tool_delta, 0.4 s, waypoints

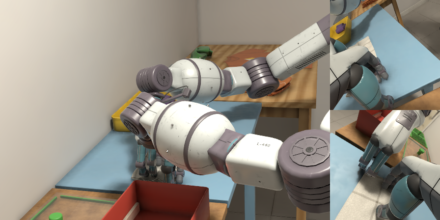R -70 623 1309, 2 100 5, -32 5 -94, 43, tips 21 26 153, 30 89 154, 6 90 154. L -18 623 1202, 4 100 -8, -27 -7 -96, 44, tips 21 -25 153, 30 -90 154, 6 -89 153. Base. Camera 645, -2 33 94, 100 6 0

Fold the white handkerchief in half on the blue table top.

R491507502501501509501t500500500i500501500m500500500 L500501505499499499501t500500500i500499500m500497502 B500501500
